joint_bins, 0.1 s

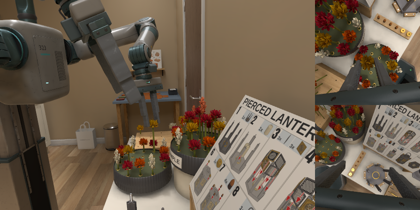R joints 103 78 -83 125 -85 84 -158, 515 -391 417, 34 16 -93, 43 -90 0, 128. L joints 105 8 -114 108 88 -58 52, 533 -81 244, 14 -14 -98, -75 -67 -1, 38. Torso joints 842. Base. Camera 613 -780 475, -8 97 -23, 100 7 -5

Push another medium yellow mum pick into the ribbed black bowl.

128 128 128 128 128 128 128 255 127 126 128 127 127 128 129 64 128 128 128 128
